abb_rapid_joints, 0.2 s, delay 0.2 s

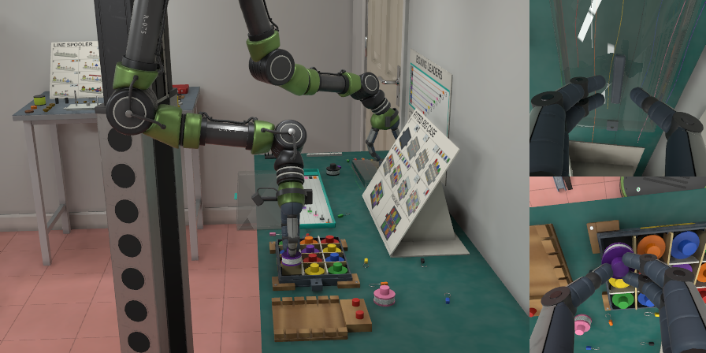R joints -17 -22 104 -40 -85 -83, 318 -221 84, 0 0 -100, -26 96 0, 9, tips 0 -13 145, 12 14 146, -12 12 146. L joints 45 11 69 24 -46 141, 457 552 72, 0 0 -100, 95 31 0, 28, tips 0 23 146, 12 -22 147, -12 -22 147. Torso joints 814. Base. Camera 611 -1600 721, -23 92 -32, 97 24 -3
T_ROB_R: MoveAbsJ [-17.3,-22.0,103.7,-40.1,-84.8,-83.0], vmax, fine, tool0;
T_ROB_R: g_MoveTo 8.9;
T_ROB_R: Set_thumb [0.0,-13.1,144.5];
T_ROB_R: Set_index [11.5,13.7,146.4];
T_ROB_R: Set_middle [-11.5,12.0,146.1];
T_ROB_L: MoveAbsJ [45.1,10.8,68.9,24.3,-45.6,141.3], vmax, fine, tool0;
T_ROB_L: g_MoveTo 28.0;
T_ROB_L: Set_thumb [0.0,23.0,145.7];
T_ROB_L: Set_index [11.5,-22.1,146.9];
T_ROB_L: Set_middle [-11.5,-22.1,146.5];
Set_torso [814.2];
Set_base [0.0,0.0,0.0];

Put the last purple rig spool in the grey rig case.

T_ROB_R: MoveAbsJ [-14.8,-21.3,100.5,-38.5,-81.3,-83.7], vmax, fine, tool0;
T_ROB_R: g_MoveTo 0.0;
T_ROB_R: Set_thumb [0.0,-0.5,139.5];
T_ROB_R: Set_index [11.5,1.9,141.4];
T_ROB_R: Set_middle [-11.5,2.3,142.2];
T_ROB_L: g_MoveTo 27.9;
T_ROB_L: Set_thumb [0.0,23.1,145.7];
T_ROB_L: Set_index [11.5,-22.2,146.8];
T_ROB_L: Set_middle [-11.5,-22.2,146.5];
Set_base [0.0,0.2,0.0];
